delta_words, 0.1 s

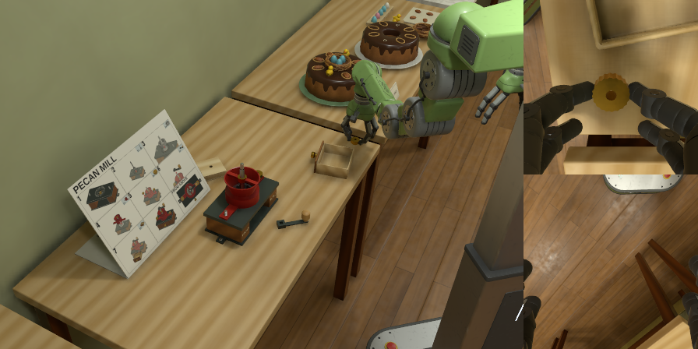R 744 996 1481, 0 100 0, -97 0 -23, 126, tips 18 -74 147, 18 74 147, -18 74 147, -18 -74 147. L 343 1202 1640, -1 100 1, -87 -1 49, 24, tips 19 20 147, 18 -20 147, -18 -33 147, -18 33 146. Base. Camera 2078, 1 64 77, 100 -1 0

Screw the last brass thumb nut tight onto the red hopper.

R near 1 tipaway 0 L left 38 up 28 near 38 ccw 9 close 15t500492498i500511496m500500500r500500500 B500500500
